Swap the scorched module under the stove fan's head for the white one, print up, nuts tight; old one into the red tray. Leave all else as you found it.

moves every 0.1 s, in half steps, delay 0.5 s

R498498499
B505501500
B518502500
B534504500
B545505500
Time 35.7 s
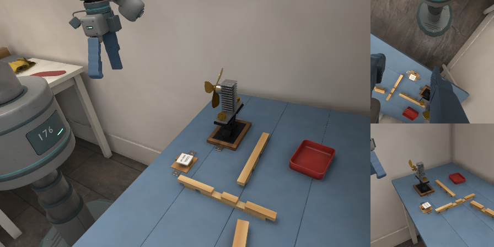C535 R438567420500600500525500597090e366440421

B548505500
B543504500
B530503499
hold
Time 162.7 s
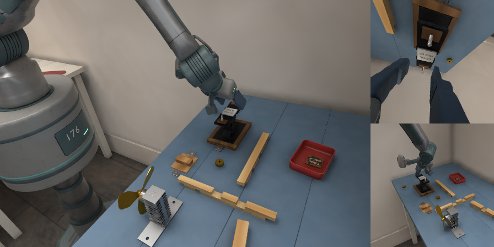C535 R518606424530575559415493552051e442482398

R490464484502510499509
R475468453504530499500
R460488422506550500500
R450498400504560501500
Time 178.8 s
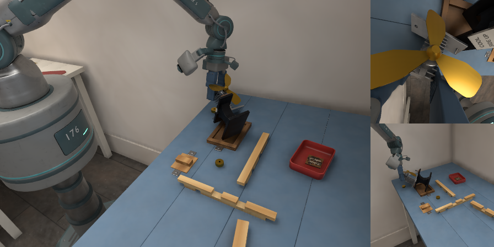C535 R507620454483597485436477426043e449497443

R496504493495510503500
R494502493497508503500
R494502493497506503500
R495502491497502503490
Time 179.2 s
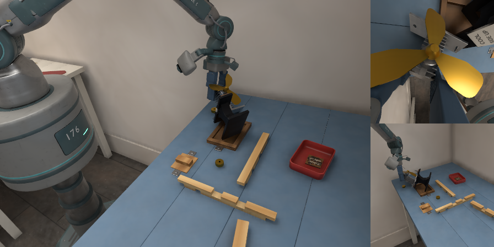C535 R508621455483598486430478432042e449497443

hold
hold
R495500491499502504500
hold
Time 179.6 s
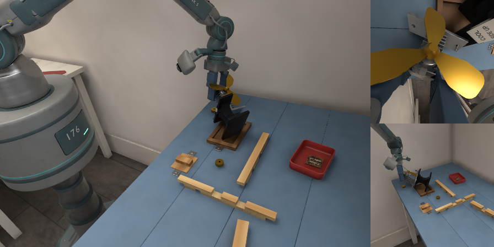C535 R508621455483597485427477436041e450497443

hold
hold
hold
R498500492
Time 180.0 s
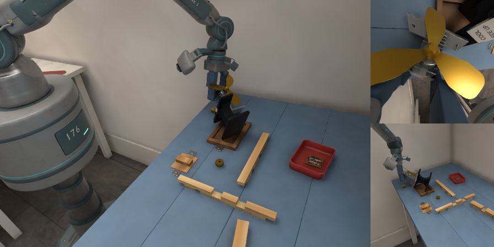C535 R508621455483597485426477436041e450497443

R498496492501502504500
R498494492503502505500
R500490494505502505500
R500488494505502503500
R503484495507504502500
R503480495509504504500
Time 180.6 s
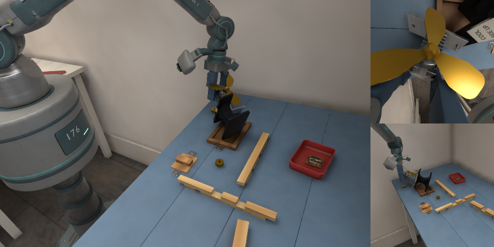C535 R508621455482597485426477437041e450497443

R503476495511504503500
R503476497511504503500
R503476497511504503500
R504478499509502504500
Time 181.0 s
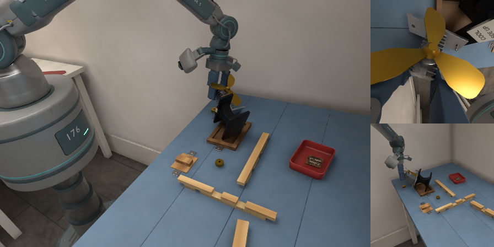C535 R508620455478597490426477437041e450498441

R504478499509502504500
R501482498507502504500
R501486498507502502500
R499488498504502501500
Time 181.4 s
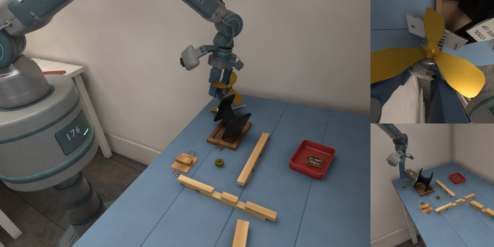C535 R510616454475597499425480437041e451497438

R498490499
R498492499502502499500
hold
hold
